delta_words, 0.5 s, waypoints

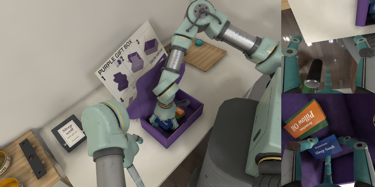R 10 771 468, -4 100 3, -30 2 -95, 60, tips 0 -39 146, 33 18 146, -33 18 146. L -112 561 207, 0 100 0, 45 0 89, 142, tips 0 82 147, 71 -41 147, -71 -41 147. Base. Camera 798, -10 76 64, 99 13 0

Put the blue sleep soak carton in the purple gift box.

R up 13 open 7t500496501i503502500m496502500 L right 0 tipaway 0 B500500500
